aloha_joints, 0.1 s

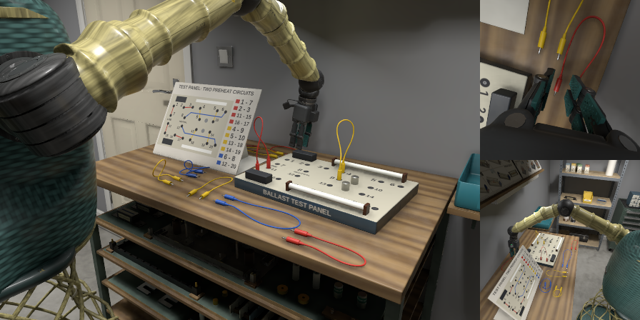R joints 116 -7 4 62 12 -54 86, 952 -54 62, -1 17 -99, 100 9 1, 30. Torso joints 638. Base. Camera -119 -817 441, 67 67 -33, 70 -71 -2
[2.032, -0.131, 0.061, 1.084, 0.217, -0.938, 1.494, 0.27, 0.638, 0.000, 0.000, 0.000]

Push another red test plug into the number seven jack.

[2.031, -0.132, 0.063, 1.082, 0.219, -0.938, 1.495, 0.27, 0.638, 0.000, 0.000, 0.000]
